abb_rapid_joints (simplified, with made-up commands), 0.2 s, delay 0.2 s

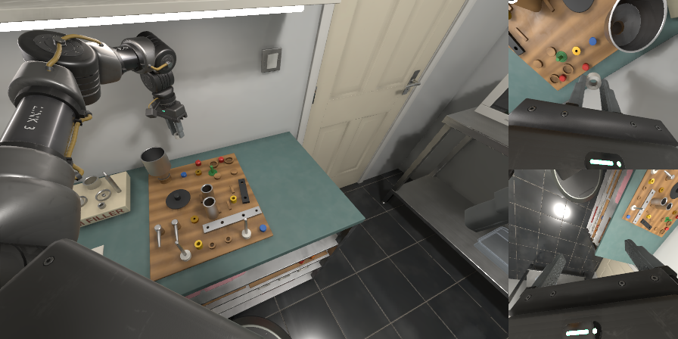R joints 151 41 -79 139 -68 59 -137, 266 -183 489, 11 16 -98, 20 96 18, 110. L joints 109 43 -126 56 -78 25 95, 596 531 204, 0 -1 -100, 10 99 -1, 26. Torso joints 812. Base. Head 21 46. Camera 125 30 649, 64 25 -72, 36 -93 0
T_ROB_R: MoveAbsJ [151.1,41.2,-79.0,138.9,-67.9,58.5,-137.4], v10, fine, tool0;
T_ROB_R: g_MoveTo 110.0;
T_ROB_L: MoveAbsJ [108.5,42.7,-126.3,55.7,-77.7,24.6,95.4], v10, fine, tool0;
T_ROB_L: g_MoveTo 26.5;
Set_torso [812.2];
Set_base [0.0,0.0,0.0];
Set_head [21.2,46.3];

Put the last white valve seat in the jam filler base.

T_ROB_R: MoveAbsJ [151.1,40.6,-78.9,138.7,-67.7,58.4,-137.0], v60, fine, tool0;
T_ROB_L: MoveAbsJ [108.3,42.7,-126.4,55.2,-77.5,24.9,95.0], v200, fine, tool0;
T_ROB_L: g_MoveTo 17.9;
Set_base [0.0,0.0,2.4];
Set_head [21.1,46.3];
